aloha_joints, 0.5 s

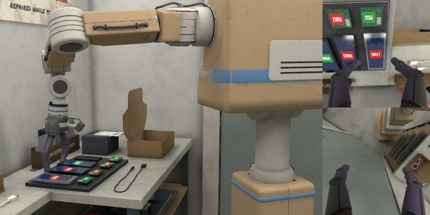R joints 160 16 -130 92 -84 64 54, 334 -236 476, 0 0 -100, 0 100 0, 126, tips 0 -74 146, 0 74 147. L joints 95 100 -117 100 -65 -10 57, 198 617 69, 5 9 -99, -86 52 0, 72, tips 0 44 146, 0 -44 147. Torso joints 611. Base. Camera -994 628 398, 95 -27 -14, -28 -96 0
[1.661, 1.749, -2.040, 1.737, -1.135, -0.172, 0.997, 0.57, 0.000, 0.044, 0.146, 0.000, -0.044, 0.147, 2.789, 0.287, -2.264, 1.599, -1.462, 1.115, 0.940, 1.00, 0.000, -0.074, 0.146, 0.000, 0.074, 0.147, 0.611, 0.000, 0.000, 0.000]

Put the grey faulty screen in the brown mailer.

[1.615, 1.702, -2.118, 1.696, -1.009, -0.159, 0.991, 0.57, 0.000, 0.044, 0.146, 0.000, -0.044, 0.147, 2.789, 0.286, -2.264, 1.599, -1.462, 1.115, 0.941, 1.00, 0.000, -0.074, 0.146, 0.000, 0.074, 0.147, 0.611, 0.000, 0.000, 0.000]
